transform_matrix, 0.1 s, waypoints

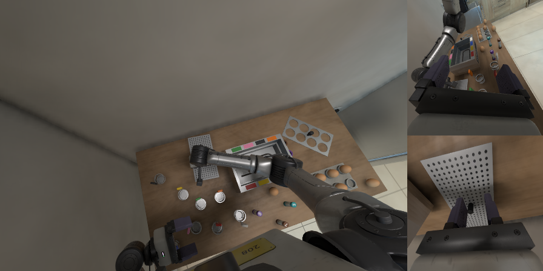R 356 -58 75, 0 0 -100, 19 98 0, 36. L 111 64 311, -8 -98 -18, -82 16 -54, 94. Base. Camera 211 -20 902, 32 -12 -94, -36 -93 0
right matrix: -0.982 0.189 -0.001 0.356 0.189 0.982 -0.001 -0.058 0.001 -0.001 -1.000 0.075; gripper: 0.036
left matrix: -0.562 -0.824 -0.077 0.111 -0.104 0.163 -0.981 0.064 0.821 -0.543 -0.177 0.311; gripper: 0.094
base: 0.000 0.000 0.000

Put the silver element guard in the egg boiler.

right matrix: -0.982 0.188 0.000 0.362 0.188 0.982 0.002 -0.063 0.000 0.003 -1.000 0.089
left matrix: -0.563 -0.823 -0.079 0.112 -0.102 0.164 -0.981 0.064 0.820 -0.544 -0.177 0.310
